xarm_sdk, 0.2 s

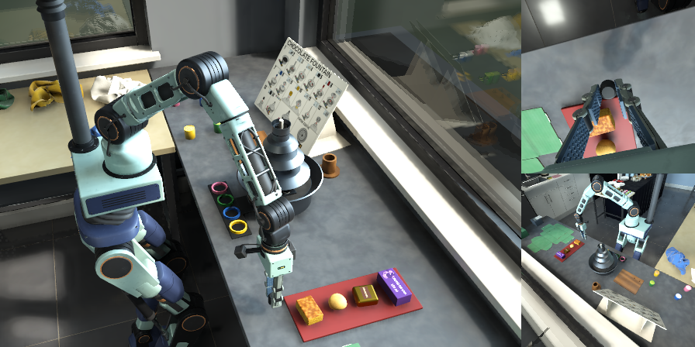R 292 -451 822, 0 0 -100, 2 100 0, 27. Base. Camera -76 -1336 1971, 28 74 -62, 94 -35 0
arm.set_servo_cartesian([292.0, -451.4, 822.4, -180.0, 0.1, 178.9])
arm.set_gripper_position(163)
base.move(0.0, 0.0, 0.0)

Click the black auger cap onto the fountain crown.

arm.set_servo_cartesian([305.7, -414.9, 870.4, -180.3, 0.8, 178.4])
arm.set_gripper_position(0)
base.move(0.0, 0.1, 0.0)
